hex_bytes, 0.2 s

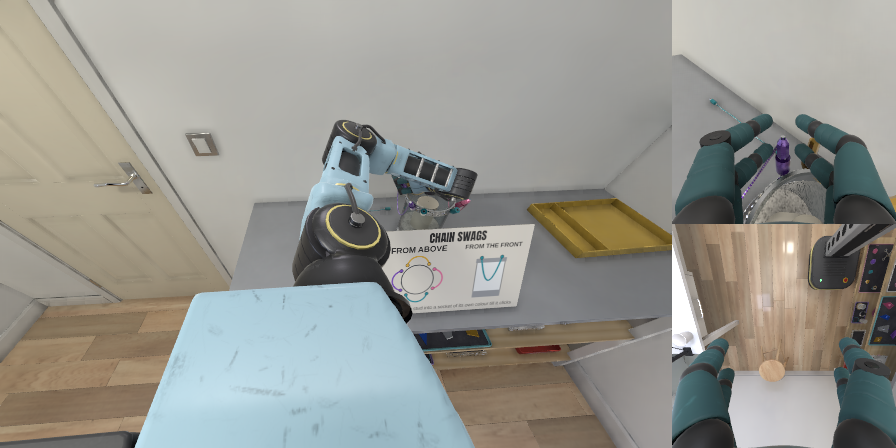R 311 157 -546, 0 100 0, -7 0 100, 112, tips 19 -66 131, 19 66 131, -19 66 131, -19 -66 131. L 222 440 637, -39 46 79, 78 -29 55, 23, tips 19 19 131, 19 -20 131, -19 -20 131, -19 20 131. Base. Head 86 46. Camera 671, 0 72 69, 100 0 0

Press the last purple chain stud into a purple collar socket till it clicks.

8008008008008008000008008008008008008008008008008008008008467FD805800800800CC0800800800800800800800800800800800800800800800800800
